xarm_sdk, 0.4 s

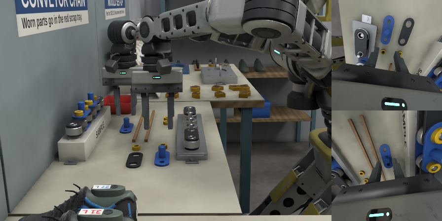R 526 81 52, 1 1 -100, 100 2 1, 30. L 422 261 67, 0 9 -100, 100 2 0, 42. Base. Camera 343 1154 326, 7 -97 -25, -100 -6 -3
right.set_servo_cartesian([525.6, 80.9, 51.9, 179.6, -0.4, 91.0])
right.set_gripper_position(232)
left.set_servo_cartesian([422.3, 260.9, 66.7, 179.9, -5.4, 91.3])
left.set_gripper_position(324)
base.move(0.0, 0.0, 0.0)

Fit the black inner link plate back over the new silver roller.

right.set_servo_cartesian([525.7, 81.2, 52.0, 179.7, -0.3, 91.0])
left.set_servo_cartesian([466.4, 314.3, 37.9, 179.7, -1.0, 91.3])
